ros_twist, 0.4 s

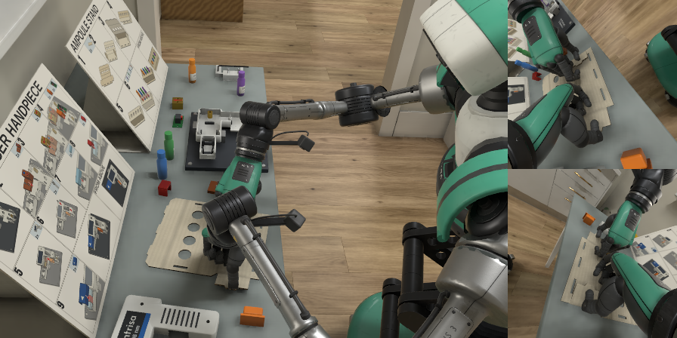R 513 89 7, 0 5 -100, 5 100 5, 18, tips 17 23 108, 17 69 107, 6 44 74, -10 40 66, -22 39 60. L 494 219 5, -7 25 -97, -30 92 26, 17, tips 17 -25 106, 17 -69 108, 6 -44 74, -10 -40 66, -21 -39 60. Base. Camera 346 774 723, 17 -76 -63, -96 -27 6

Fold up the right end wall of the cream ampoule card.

right_twist: {linear: {x: 0.005, y: -0.038, z: 0.022}, angular: {x: -0.10, y: 0.01, z: 0.00}}
right_gripper: {position: 0.019}
right_thumb: {thumb_x: 0.000, thumb_y: 0.001, thumb_z: -0.003}
right_index: {index_x: 0.000, index_y: 0.000, index_z: 0.000}
right_middle: {middle_x: 0.000, middle_y: 0.000, middle_z: 0.000}
right_ring: {ring_x: 0.000, ring_y: 0.000, ring_z: 0.000}
right_little: {little_x: 0.000, little_y: 0.000, little_z: 0.000}
left_twist: {linear: {x: 0.000, y: 0.000, z: 0.000}, angular: {x: 0.00, y: 0.00, z: 0.00}}
left_gripper: {position: 0.025}
left_thumb: {thumb_x: 0.000, thumb_y: 0.000, thumb_z: 0.000}
left_index: {index_x: 0.000, index_y: 0.000, index_z: 0.000}
left_middle: {middle_x: 0.000, middle_y: 0.000, middle_z: 0.000}
left_ring: {ring_x: 0.000, ring_y: 0.000, ring_z: 0.000}
left_little: {little_x: 0.000, little_y: 0.000, little_z: 0.000}
cmd_vel: {linear: {x: 0.000, y: 0.000}, angular: {z: 0.000}}
